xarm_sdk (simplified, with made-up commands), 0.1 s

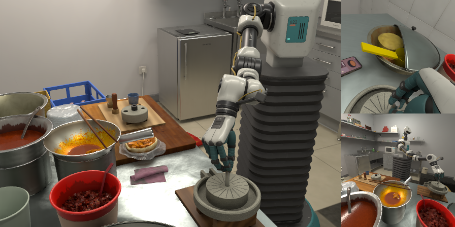R 719 -407 193, 23 20 -95, 70 -71 2, 4, tips 15 35 124, 24 54 126, 6 56 125, -10 42 59, -22 40 53. Base. Camera 1518 -591 719, -91 3 -41, 4 100 -1
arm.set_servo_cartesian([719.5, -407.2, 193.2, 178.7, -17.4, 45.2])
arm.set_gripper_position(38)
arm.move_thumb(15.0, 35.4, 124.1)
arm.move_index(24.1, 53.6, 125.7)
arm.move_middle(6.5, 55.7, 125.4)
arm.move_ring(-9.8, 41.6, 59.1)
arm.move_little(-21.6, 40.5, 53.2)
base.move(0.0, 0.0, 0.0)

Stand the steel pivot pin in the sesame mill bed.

arm.set_servo_cartesian([719.3, -406.6, 185.0, 178.7, -17.4, 45.2])
arm.set_gripper_position(0)
arm.move_thumb(15.8, 42.0, 122.4)
arm.move_index(23.0, 50.3, 124.7)
arm.move_middle(6.3, 52.5, 124.0)
arm.move_ring(-9.8, 41.0, 59.8)
arm.move_little(-21.4, 40.5, 53.2)
